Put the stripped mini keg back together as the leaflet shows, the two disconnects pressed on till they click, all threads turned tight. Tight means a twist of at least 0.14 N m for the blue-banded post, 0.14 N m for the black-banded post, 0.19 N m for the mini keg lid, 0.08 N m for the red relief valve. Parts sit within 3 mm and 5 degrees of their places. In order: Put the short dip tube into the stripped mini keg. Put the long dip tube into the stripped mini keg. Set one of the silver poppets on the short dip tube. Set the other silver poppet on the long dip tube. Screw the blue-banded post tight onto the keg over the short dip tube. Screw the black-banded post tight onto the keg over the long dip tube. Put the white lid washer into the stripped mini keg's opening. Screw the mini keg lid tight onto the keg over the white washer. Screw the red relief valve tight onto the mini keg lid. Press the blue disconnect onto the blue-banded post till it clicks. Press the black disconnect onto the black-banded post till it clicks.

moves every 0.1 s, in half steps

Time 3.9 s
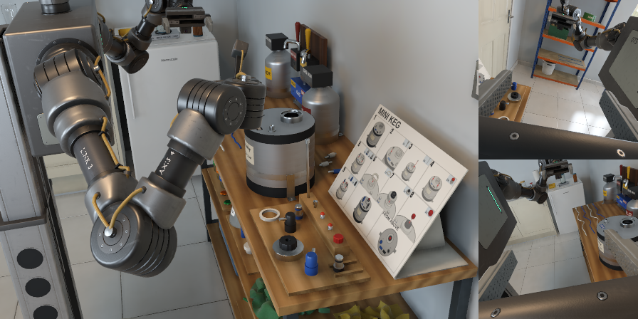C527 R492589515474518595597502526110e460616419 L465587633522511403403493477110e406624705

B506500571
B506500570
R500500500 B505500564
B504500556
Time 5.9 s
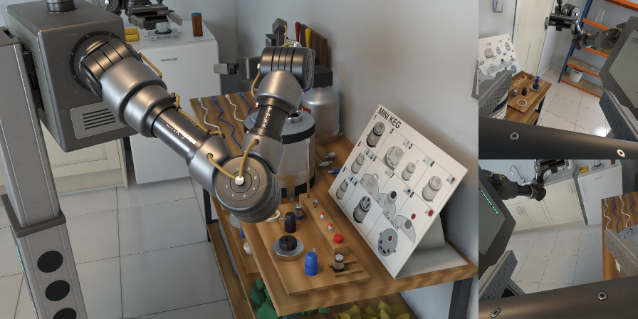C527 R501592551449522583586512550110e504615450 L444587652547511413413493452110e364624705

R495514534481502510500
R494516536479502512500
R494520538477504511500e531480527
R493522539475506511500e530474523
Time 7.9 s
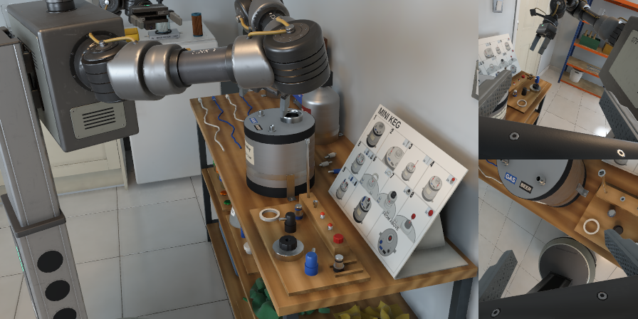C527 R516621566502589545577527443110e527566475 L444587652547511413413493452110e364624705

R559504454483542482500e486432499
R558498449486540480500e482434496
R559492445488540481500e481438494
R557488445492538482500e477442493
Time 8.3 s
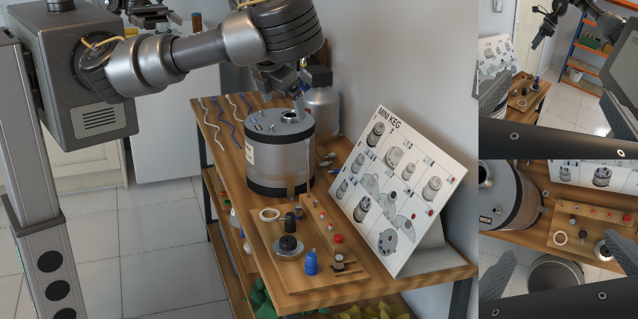C527 R527621556523591534562513423110e523552474 L444587652547511413413493452110e364624705

R553486446494536482500e477448491
R549482447496534483500e477452493
R544480448496530483500e477458491
R539480451498528483500e480464489
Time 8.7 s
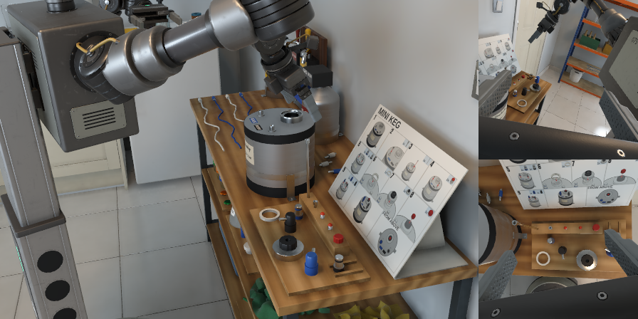C527 R539617544543588522540503408110e518542472 L444587652547511413413493452110e364624705

R533482454499526485500e479468491
R527482459499522487500e482468490
R522484464500518490500e483476492
R518486473500514492500e488482497
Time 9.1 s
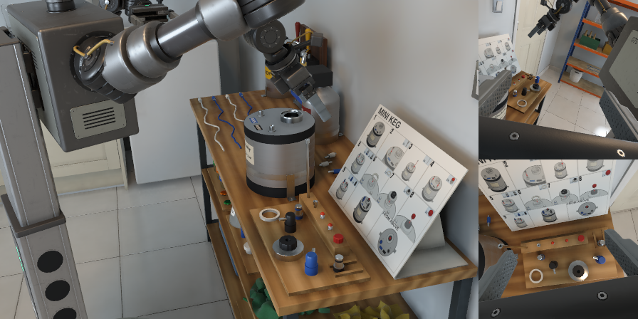C527 R544614536553583515525501403110e514536470 L444587652547511413413493452110e364624705

R513490478499510494500e491488496
R507494485499506496500e494492501
R504496493500504498500e496494499
hold
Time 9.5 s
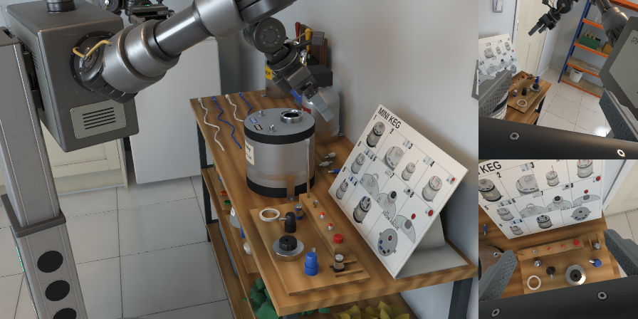C527 R546612533556582512521500402110e513534469 L444587652547511413413493452110e364624705

hold
hold
R501514506
R503534515500498500500
R506560528500494500500
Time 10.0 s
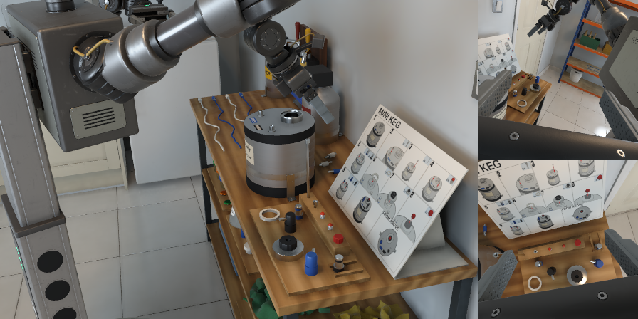C527 R546615534556582512522500402110e515535471 L444587652547511413413493452110e364624705

R508582537500492500460
R507602544500490500460
R504610548500488500460e552582550
R503612550500486500460e549604539
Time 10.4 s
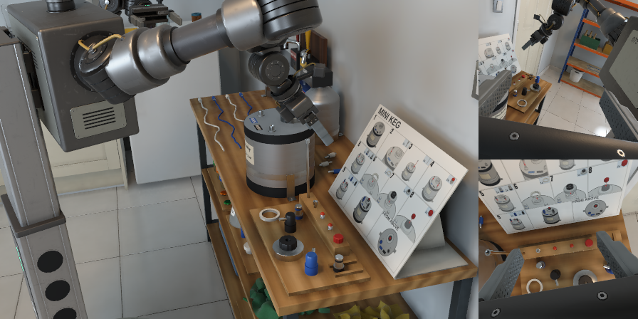C527 R547632542555582515527500404092e525548482 L444587652547511413413493452110e364624705

R501614549500486500460e540610531
R501614549502486500460e530598533
R501614551502484500500
R503610552500486500500
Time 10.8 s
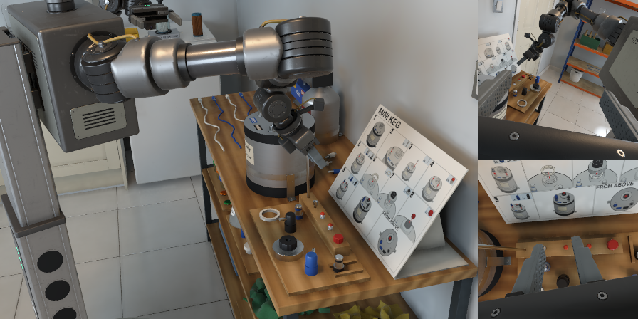C527 R548656552553582520537500407034e532568490 L444587652547511413413493452110e364624705

R502610554500488500500
R505602550502490498500
R506592546502490498500e503568531
R505568534
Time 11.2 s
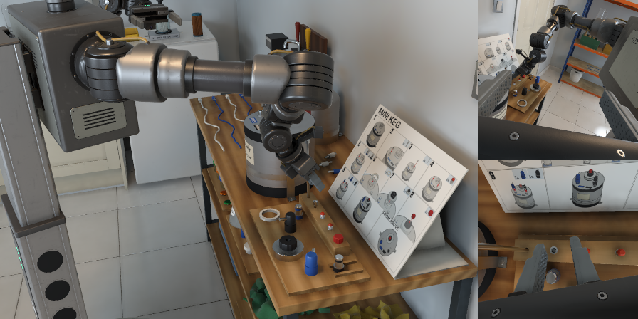C527 R549681564551582525545499410030e534586498 L444587652547511413413493452110e364624705

R503542523
R499520512502498500500
hold
hold
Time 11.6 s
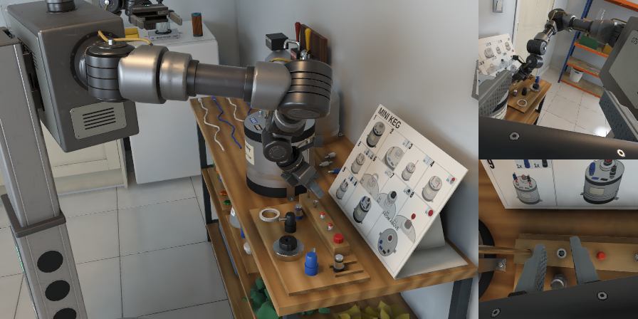C527 R549687567551582526546500411030e533590500 L444587652547511413413493452110e364624705

R500514498
R502530500
R502536500e495532497
R500530500e492536490
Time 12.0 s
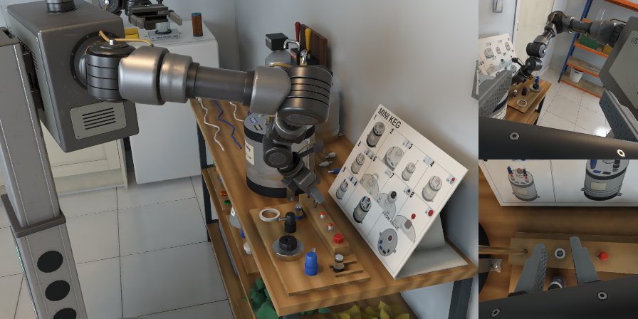C527 R550691567550582526546500411030e533594500 L444587652547511413413493452110e364624705

R500518500e494526490
hold
hold
hold
